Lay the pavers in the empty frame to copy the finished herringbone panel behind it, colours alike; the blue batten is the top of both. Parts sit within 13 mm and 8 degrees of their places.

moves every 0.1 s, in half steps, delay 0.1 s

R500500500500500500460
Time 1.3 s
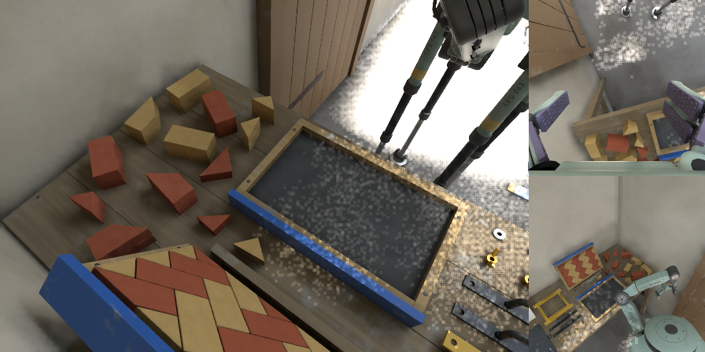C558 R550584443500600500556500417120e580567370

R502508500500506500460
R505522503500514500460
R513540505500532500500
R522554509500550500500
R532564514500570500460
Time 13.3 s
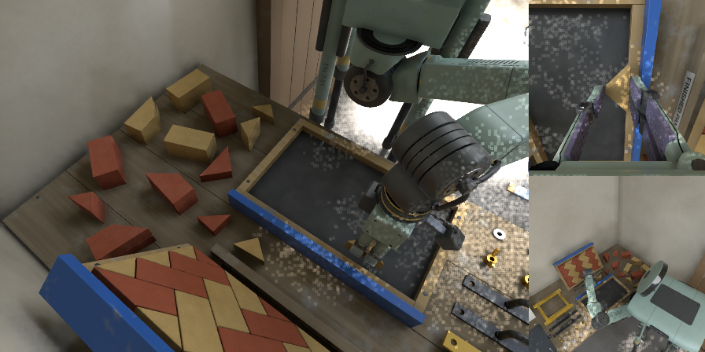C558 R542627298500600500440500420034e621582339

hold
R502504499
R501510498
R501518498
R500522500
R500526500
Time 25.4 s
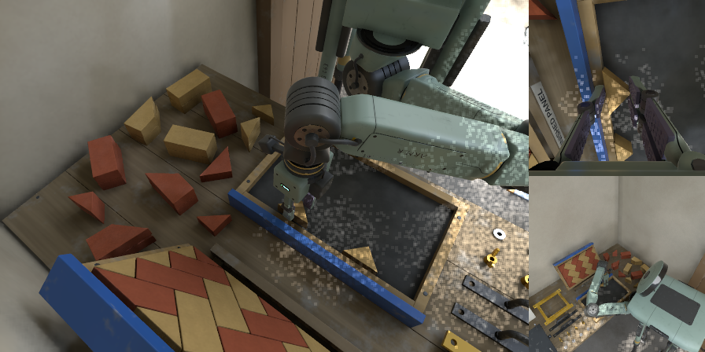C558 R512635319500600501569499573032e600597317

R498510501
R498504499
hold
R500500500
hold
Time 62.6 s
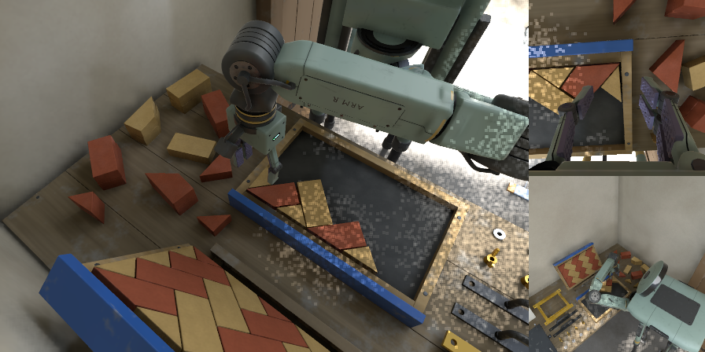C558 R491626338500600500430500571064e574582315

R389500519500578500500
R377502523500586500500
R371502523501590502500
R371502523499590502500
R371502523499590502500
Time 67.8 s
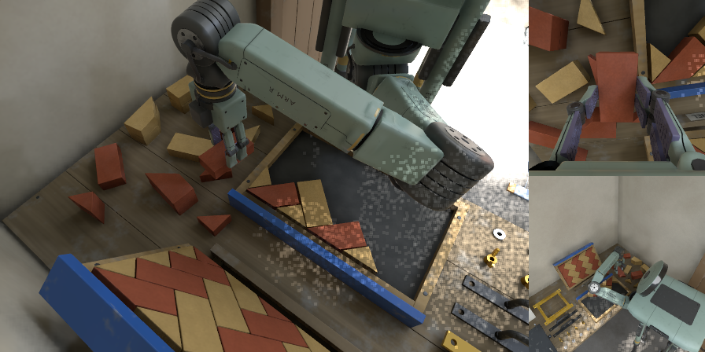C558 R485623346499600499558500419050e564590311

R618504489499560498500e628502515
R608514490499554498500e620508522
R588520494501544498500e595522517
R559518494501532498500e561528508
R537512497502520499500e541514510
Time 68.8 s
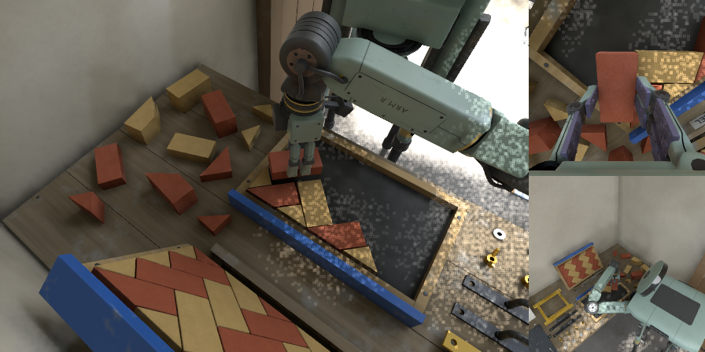C558 R513627343500600500513500401050e595594316

R499516498
R499522498
R500522500
R500518500
R499514498
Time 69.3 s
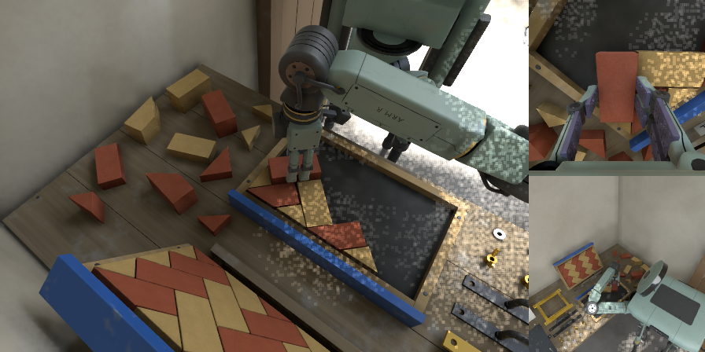C558 R513633343500600500513500401050e595597315

R497510497
R497508497
R498506499
hold
hold
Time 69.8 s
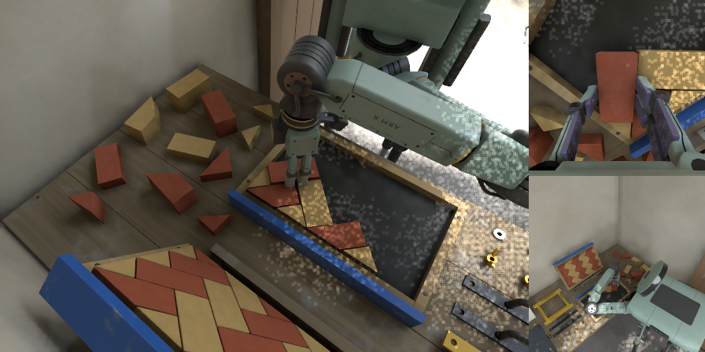C558 R512636343500600500513500401050e595598315

R500498500
hold
hold
R500500500500500500510
R500500500500500500508
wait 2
R500494500
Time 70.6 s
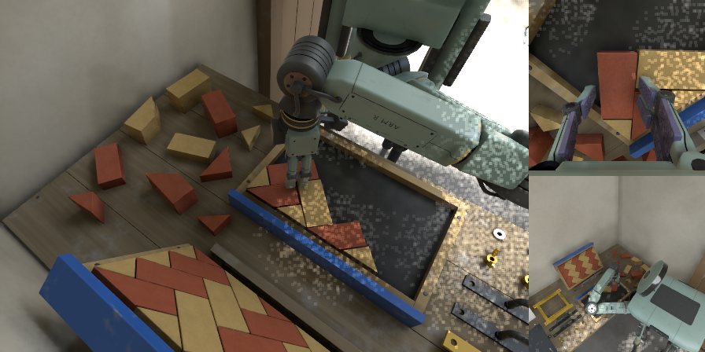C558 R512635343500600500513500401058e595598315

R500484500
R500472506500502500500
R497460518500508500500
R490460536500518500500e473470500
R483474562500528500500e455470495
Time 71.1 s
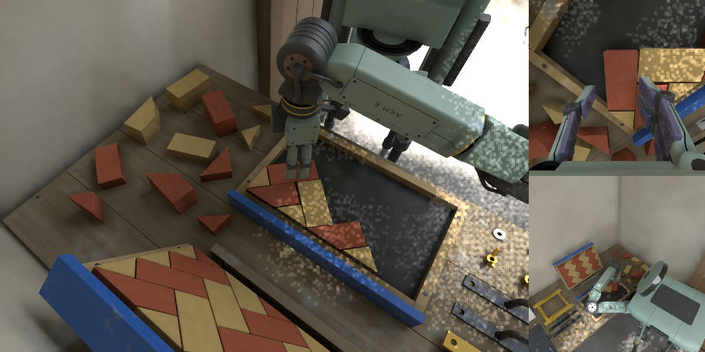C558 R511628347500600500506500400058e592594315

R478490586500538500500e436476488
R472496607502548499500e410472488
R469500618502554499500e391466494
R471502622500556500500e376468498
R474506613500552500500e361494497
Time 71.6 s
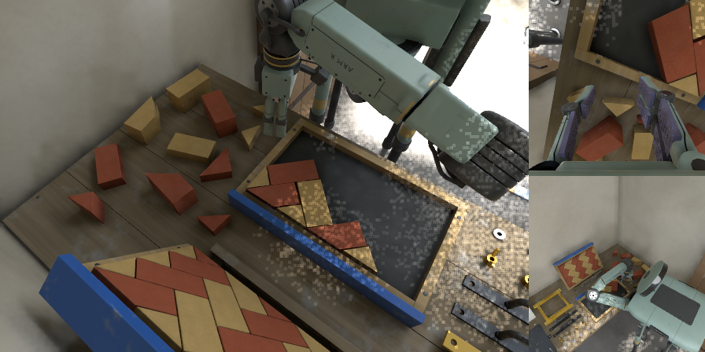C558 R505626372500600499468499405058e573587313

R477510597502544499500e370504504
R481514573504532499500
R487512548502522499500e434504510
R493506525502512501500e459514502
R497504511e480514498
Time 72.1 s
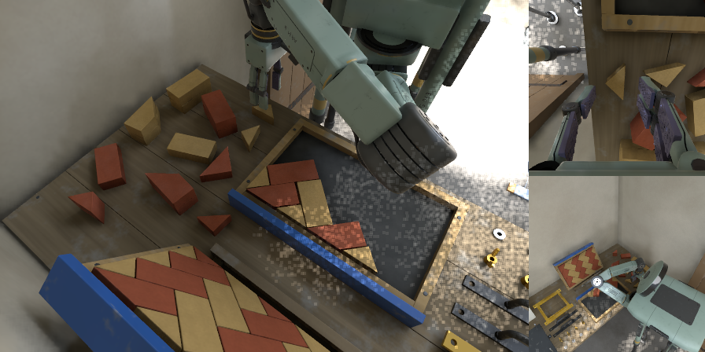C558 R500629392500600499439500421058e542586315

hold
R500500500500500500500
hold
R500506500500500500491
R500514500
R500526500
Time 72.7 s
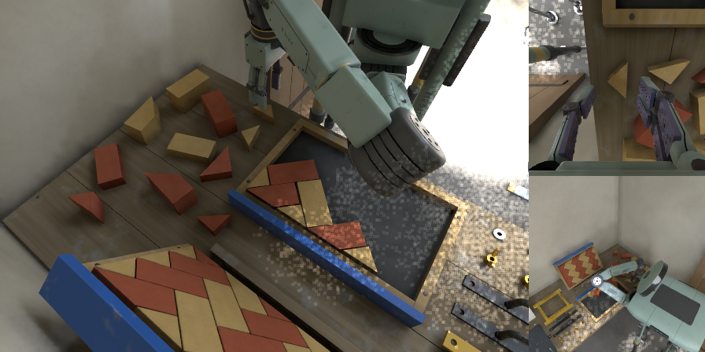C558 R500630393500600500439500421053e541587314

R498536501
R498538501
R500534500
R500526500
R500516500
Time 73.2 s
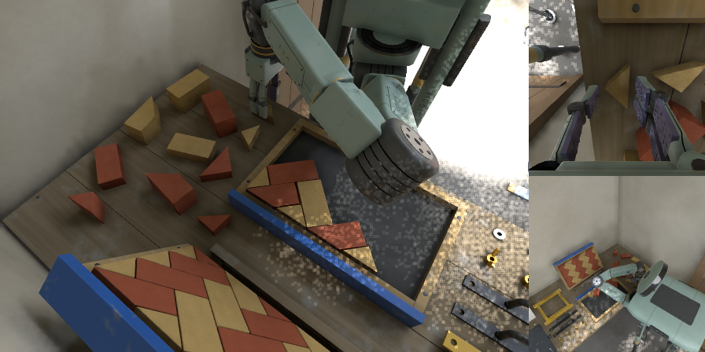C558 R499639393500600500439500421049e540591313

R500510500
hold
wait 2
R500500500500500500477
hold
hold
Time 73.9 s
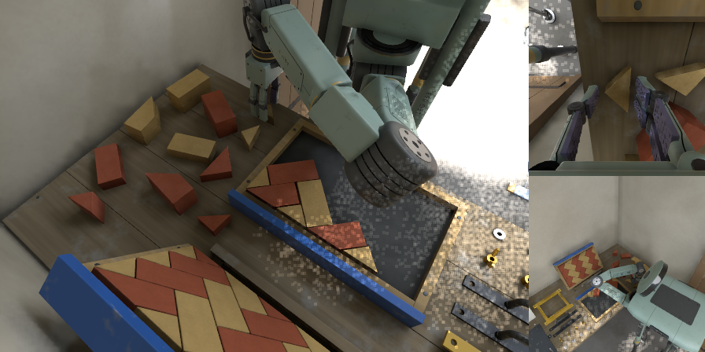C558 R499641393500600500439500421048e540591313

hold
hold
hold
hold
hold
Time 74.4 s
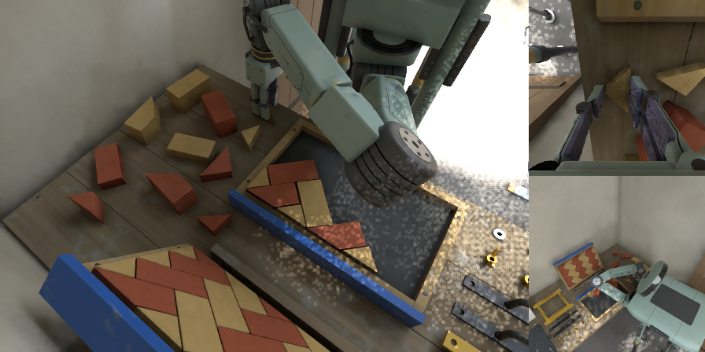C558 R499641393500600500439500421034e540591313

R500492500
R500482500
R501464498500496500500e510480505
R501444496500488500500e517468509
R501436491500470500500
R502436485500450500500
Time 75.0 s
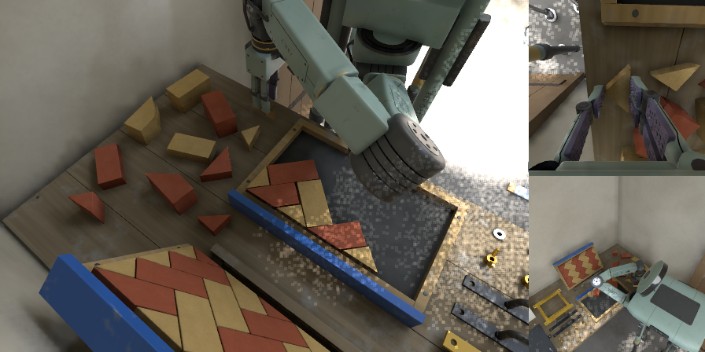C558 R500631392500600500444500417034e544585314

R504450480499430498500e547458511
R505474475499416498500e545476505
R506492471500408500500e539498497
R505498469500402500500e545496497
R506500471500402500500e541498498
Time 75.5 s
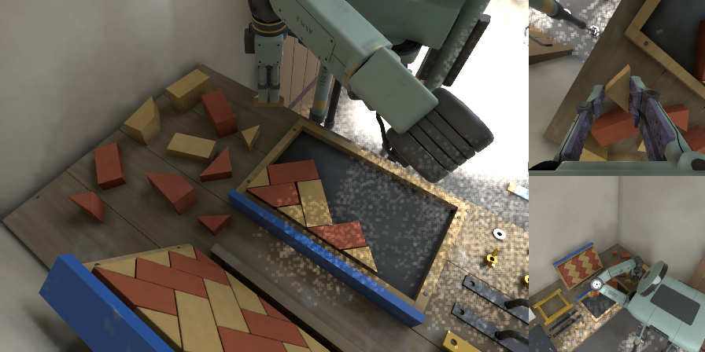C558 R501623386500600500505500400034e554580316

R506500473500402500500e540498500
R506500471500402500500e540498500
R506500471499400498500e533502498
R506500471499400498500e534502500
R506500471500402500500e539496505
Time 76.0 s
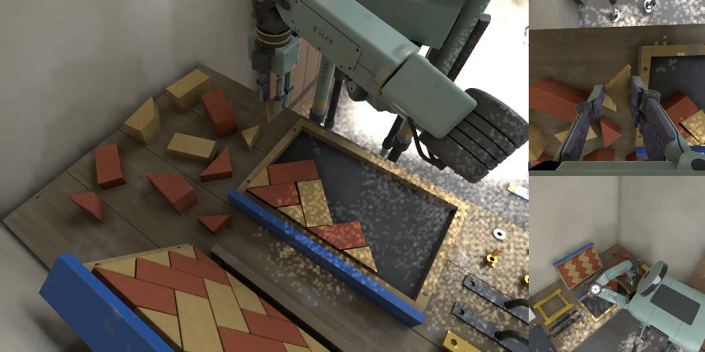C558 R502623379500600500583500444034e565580315

R506498471498402501500e537498503
R506498471498402501500e532502503
R506500471500402500500e535500504
R508500470500402500500e533500505
R506500471500402500500e530504503
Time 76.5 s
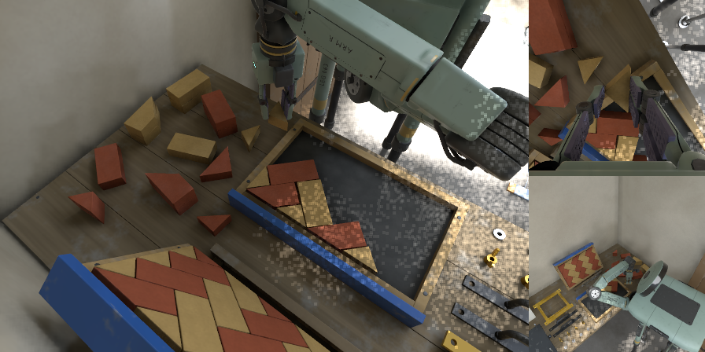C558 R504623370500600500591500541034e576580317

R506500471500400500500e531500507
R506500471500400500500e529500506
R506498471500402500500e525502505
R506500471500402500500e528498508
R506500471500400500500e526500509
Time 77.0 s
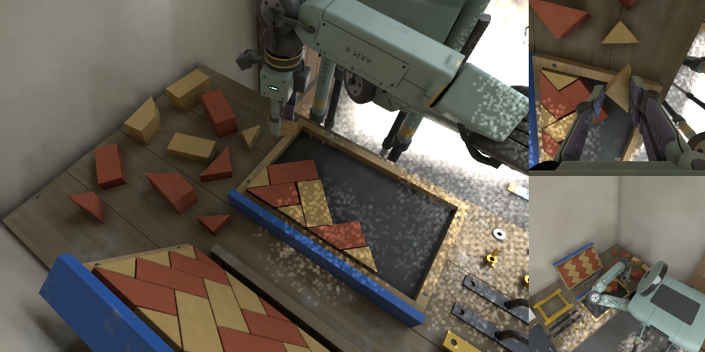C558 R506623362500600500523500597034e584580318

R506500471500400500500e523502506
R506502471500402500500e523500508
R506510473499410498500e521500506
R506518477500422500500e520506504
R504520484500442500500e519500507
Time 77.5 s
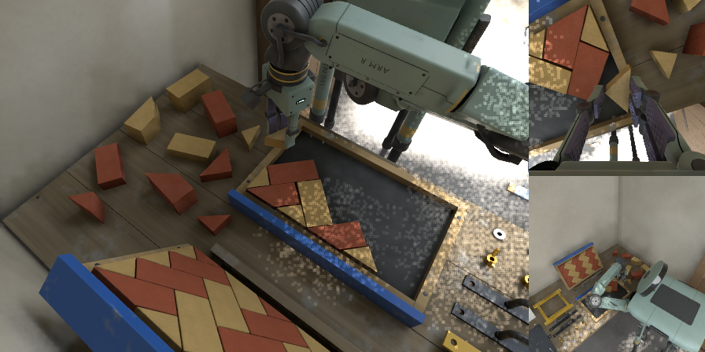C558 R508624354500600500439500579034e590581320

R503518489500460500500e511502503
R502510493500478500500e503510497
hold
hold
hold
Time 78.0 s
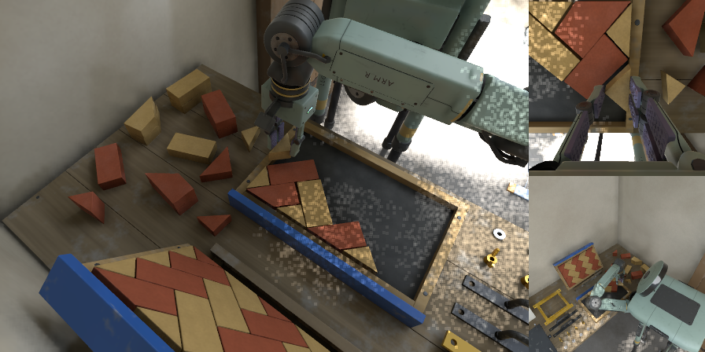C558 R508627352500600500421500561034e591582320

hold
R498508501
R498518501
R500522500
R502522499
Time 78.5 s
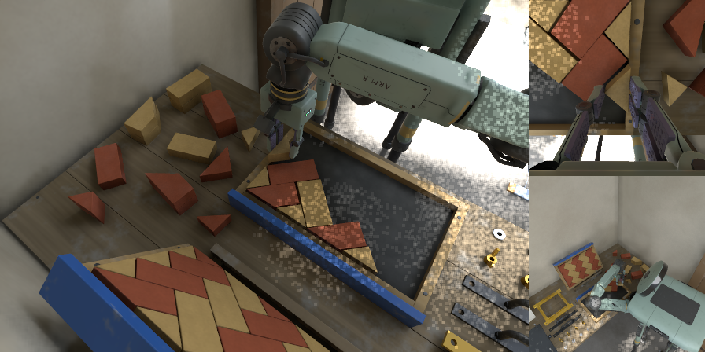C558 R508630352500600500421500561034e591583319

R502520499
R500516500
R498512499
R496510499
R498506501
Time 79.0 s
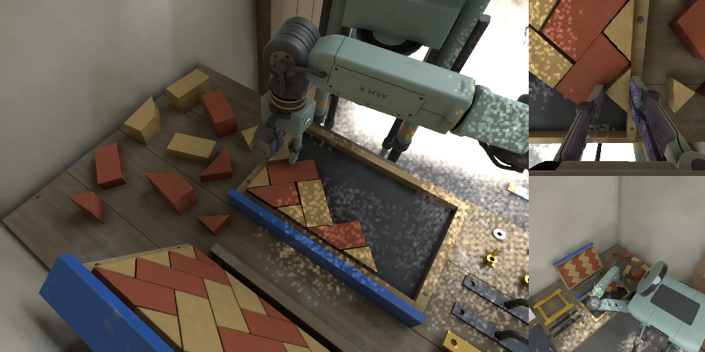C558 R508634352500600500421500561034e591584319

R500504500
hold
hold
hold
R500500500500498500530
hold
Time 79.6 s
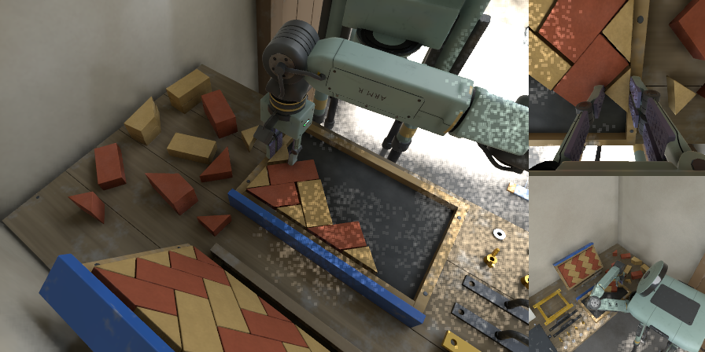C558 R507635352500600500420500561035e591584319

R500500500500500500500
hold
hold
hold
hold
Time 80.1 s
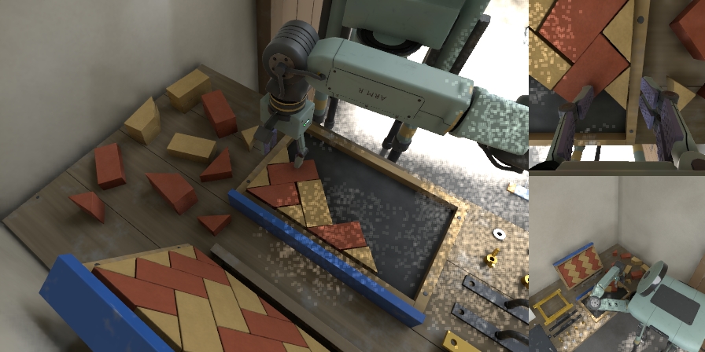C558 R507635352500600500420500561064e591584319

hold
R500494500
R500484500
R494472502500504500500
R483460505500512500500
R459462510500526500500
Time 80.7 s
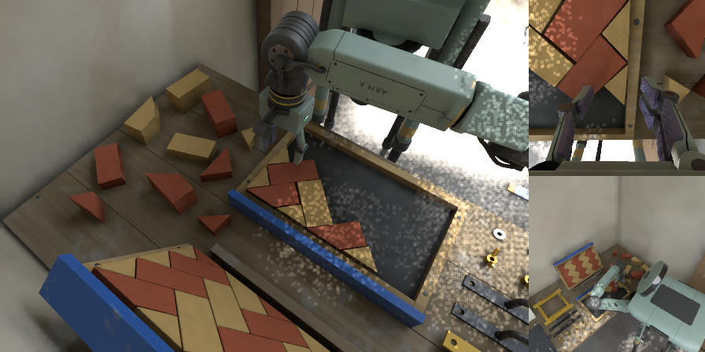C558 R506629352500600500423500564064e589582319

R436476516500542500500
R408488522500558500500e383502473
R389496526500572500500e359512476
R375500530500582500500
R375504530501582502500
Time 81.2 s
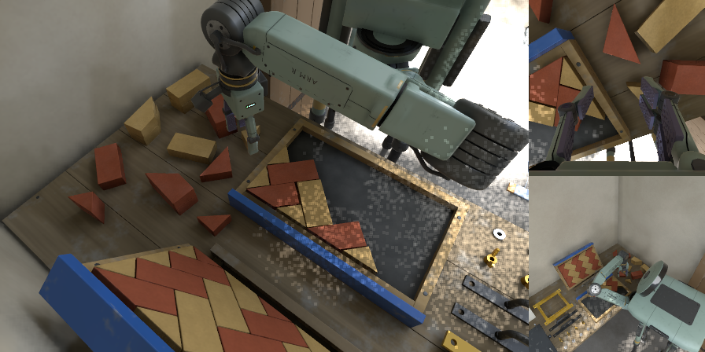C558 R484626357501600500462500592064e565582314

R382506530499580502500
R397512525499568502500
R422514520499550502500
R451512511501532502500
R474508504501518502500
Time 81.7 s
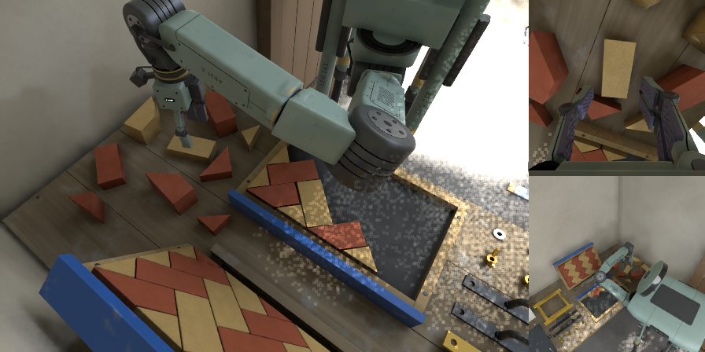C558 R457628364501600500524500597064e531588317

R490502501
hold
R500500500
hold
hold
R500510500501502502500
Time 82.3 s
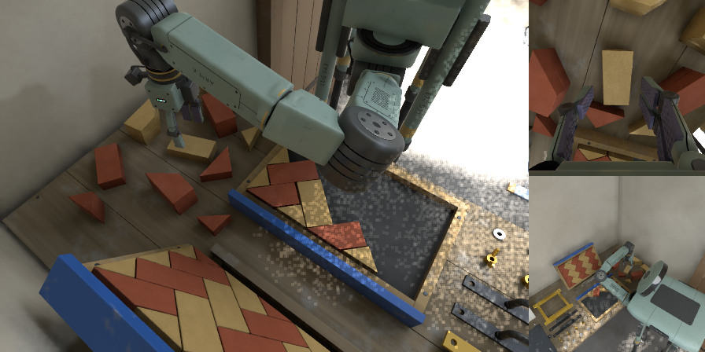C558 R455629365500600500527500596064e530588318

R500522500501504502500
R500534500
R500538500
R500536500
R502530499
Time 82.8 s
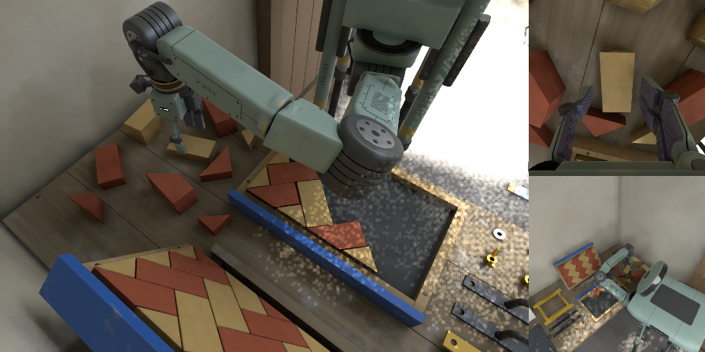C558 R455636365500600500528500596064e530592316

R502522499
R500514500
R500506500
R500502500
hold
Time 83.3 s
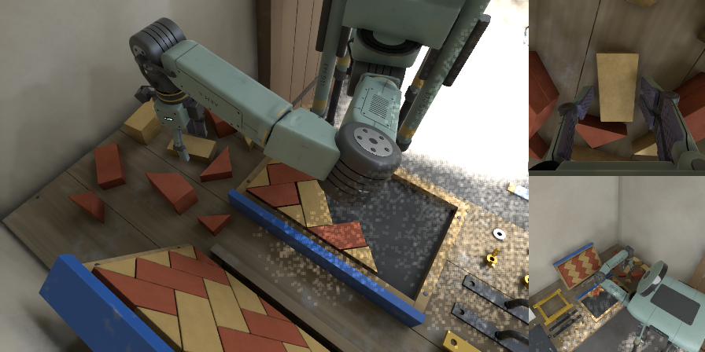C558 R455641365500600500528500596065e530594315

hold
R500500500500502500477
hold
hold
hold
hold
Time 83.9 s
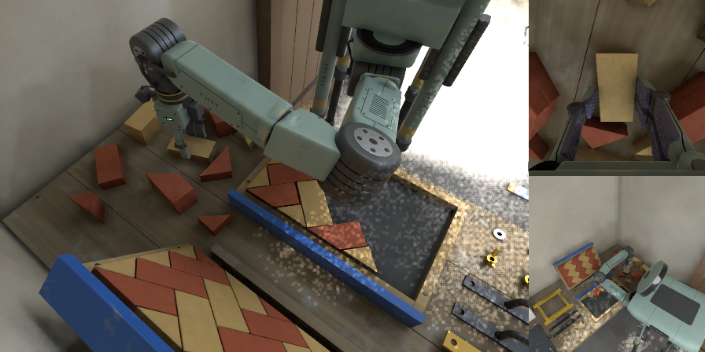C558 R455641365500600500529500596050e530594315

hold
R500494500
R500482500
R502462499500498500500
R503442497
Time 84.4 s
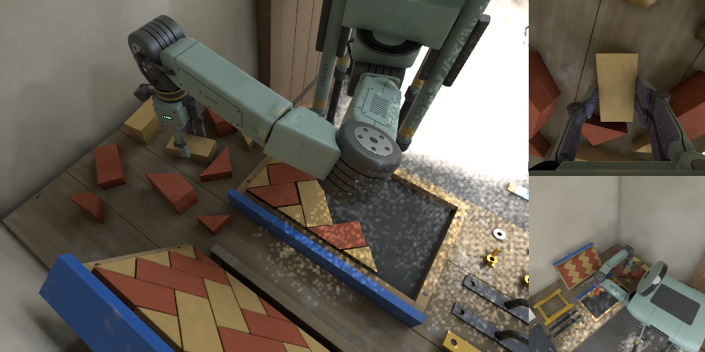C558 R456637364500600501529500596050e530592316

R514432490500492500500e512470507
R531432480500480500500e531474499
R556450464499466498500
R578472449499454498500
R593488440500446500500
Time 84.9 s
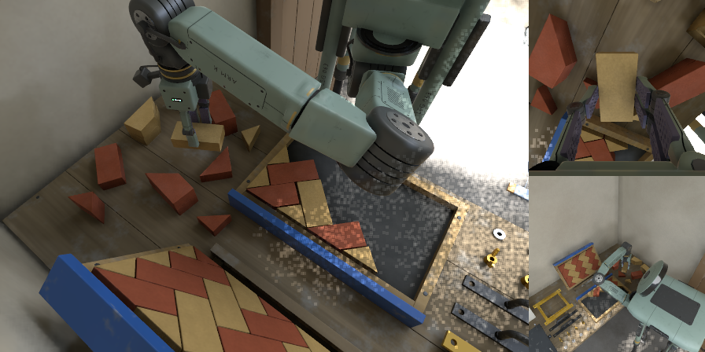C558 R467623357500600500505500600050e543586314

R603494433500440500500
R606498430499436498500
R607500432501436498500
R610500429501434498500
R608498429499436498500e627510526
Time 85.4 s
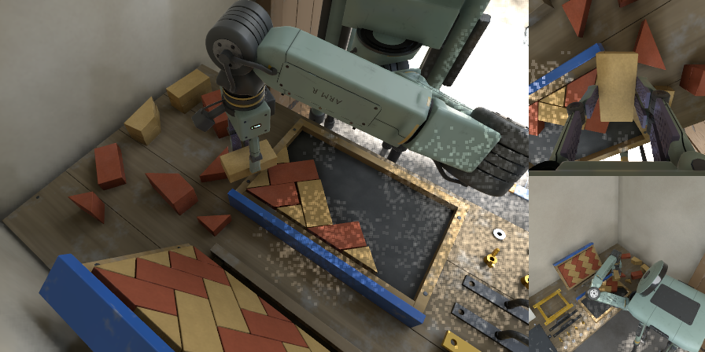C558 R495623338499600500449499586050e580585315

R606498430499436498500
R606498430499436498500
R608498429500436500500
R608500429500436500500
R606500430499436498500
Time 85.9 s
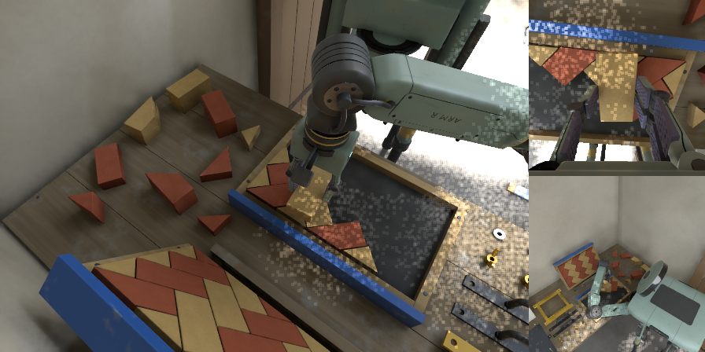C558 R525623320499600500409499541050e611589327

R606502430499436498500
R598508437499442498500
R587518442500448500500e551518543
R560520458500462500500e533508532
R538516474499476498500e521482533
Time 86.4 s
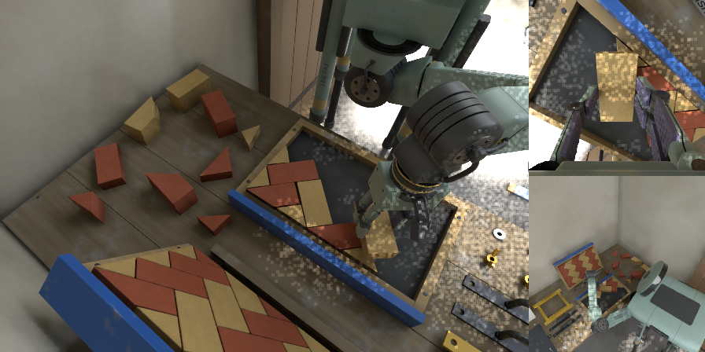C558 R547625305499600500400499495050e626592339

R521508485499488498500e508474527
Re504486513
hold
hold
hold
R500508500
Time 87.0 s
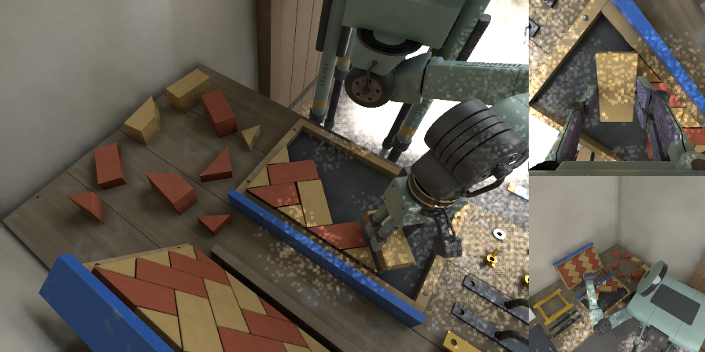C558 R551627302500600500401500487050e628589344

R500518500
R498524501
R498522501
R500518500
R500514500
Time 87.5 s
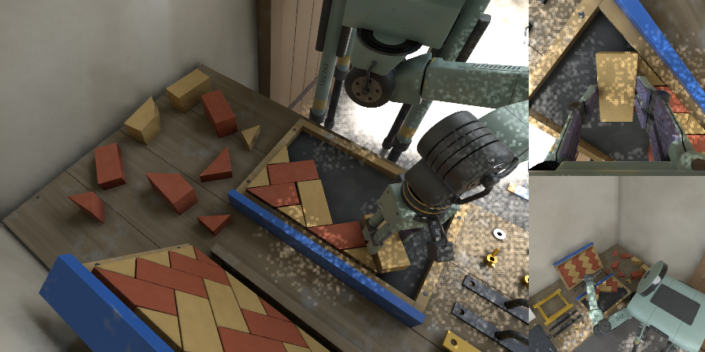C558 R551633302500600500401500487050e629591344

R498512501
R496508501
R498504501
R500502500
R500500500
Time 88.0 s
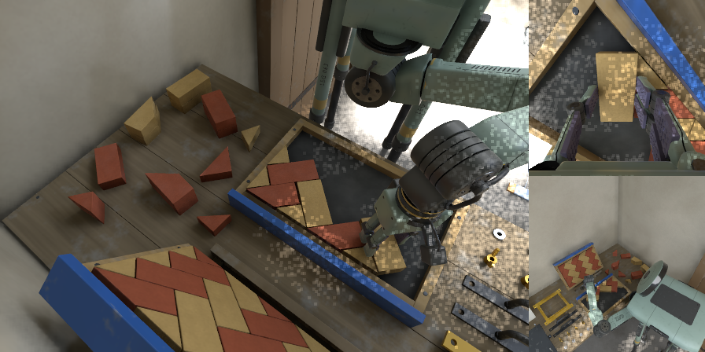C558 R551636302500600500401500487050e629592343

hold
hold
R500498500500500500514
hold
hold
hold
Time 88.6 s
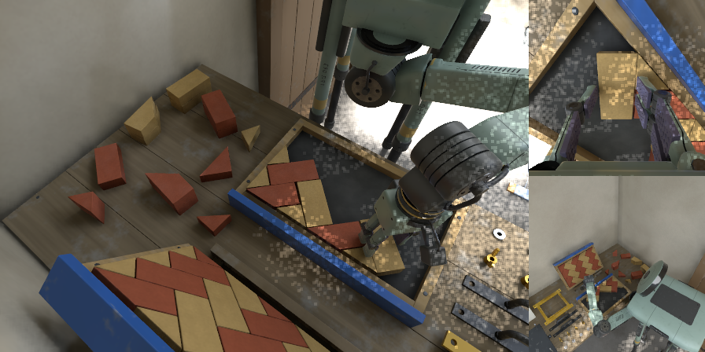C558 R551635302500600500401500487059e629592343

hold
hold
R500496500
R500486500
R495472504500502500500
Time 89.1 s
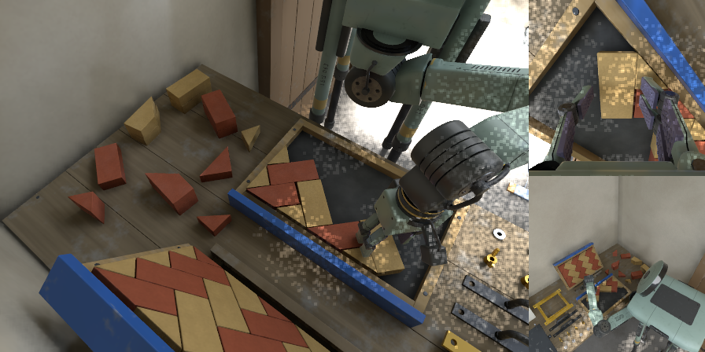C558 R551634302500600500401500487064e629591344

R486458509500504500500
R469458520500508500500
R447472533500514500500
R426488546500522500500
R408496555500526500500
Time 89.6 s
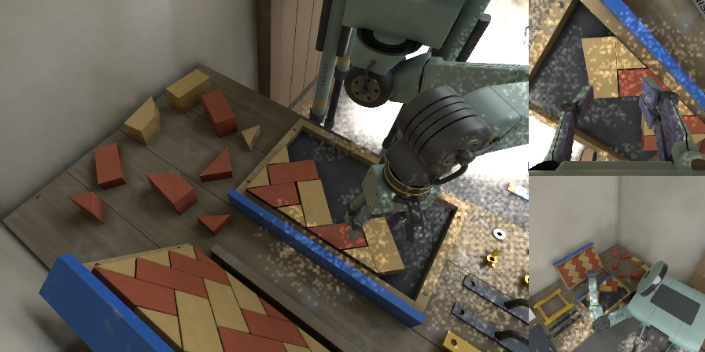C558 R540626309500600500400500498064e623585339

R398500563500528500500
R398502563500528500500
R395502566501530502500e413502435
R395500566501530502500e401514428
R396500563502530501500e395500444
